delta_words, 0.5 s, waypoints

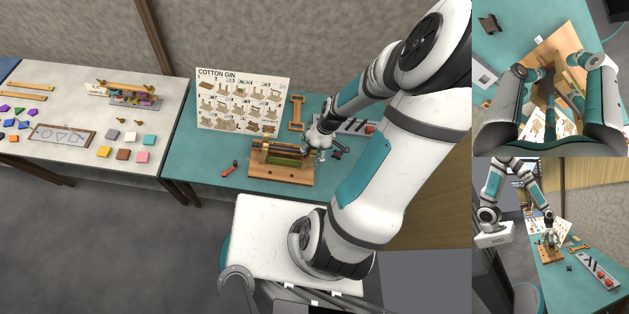R 312 750 397, 3 100 -2, -99 3 16, 38, tips 0 -26 147, 51 -17 147, 16 23 147, -16 22 147, -51 -16 147. Base. Camera 1723, 0 90 43, 100 0 0

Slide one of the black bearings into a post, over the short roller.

R down 2 tipaway 0 open 8t500495499i500500500m502503500r498503500l501500500 B500500500
